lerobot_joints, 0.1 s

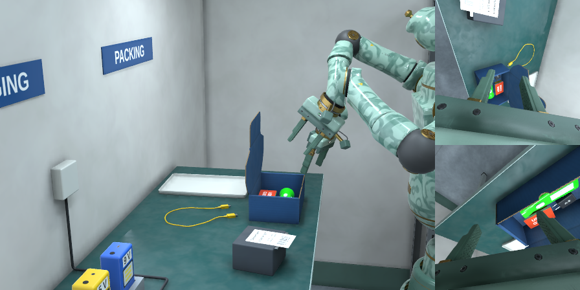R joints 129 6 -132 113 104 -65 144, 458 -68 132, 32 -13 -94, 40 91 1, 99. L joints 82 69 -52 131 108 -103 -14, 475 270 298, 56 -15 -81, 79 -21 58, 45. Torso joints 302. Base. Camera 379 1656 670, 22 -94 -26, -97 -22 -2
{"right_j1.pos": 129.1, "right_j2.pos": 5.8, "right_j3.pos": -132.5, "right_j4.pos": 113.4, "right_j5.pos": 104.3, "right_j6.pos": -64.6, "right_j7.pos": 144.0, "right_grip.pos": 90, "left_j1.pos": 82.2, "left_j2.pos": 68.7, "left_j3.pos": -51.9, "left_j4.pos": 131.0, "left_j5.pos": 107.6, "left_j6.pos": -103.5, "left_j7.pos": -13.8, "left_grip.pos": 41, "t1.pos": 301.8, "forward.pos": 0.0, "left.pos": 0.0, "turn_left.pos": 0.0}

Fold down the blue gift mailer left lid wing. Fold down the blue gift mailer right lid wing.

{"right_j1.pos": 128.7, "right_j2.pos": 7.8, "right_j3.pos": -131.8, "right_j4.pos": 113.1, "right_j5.pos": 105.1, "right_j6.pos": -64.3, "right_j7.pos": 139.5, "right_grip.pos": 53, "left_j1.pos": 82.3, "left_j2.pos": 67.8, "left_j3.pos": -52.3, "left_j4.pos": 129.8, "left_j5.pos": 108.0, "left_j6.pos": -103.8, "left_j7.pos": -13.9, "left_grip.pos": 41, "t1.pos": 301.8, "forward.pos": -0.1, "left.pos": 0.2, "turn_left.pos": 0.0}
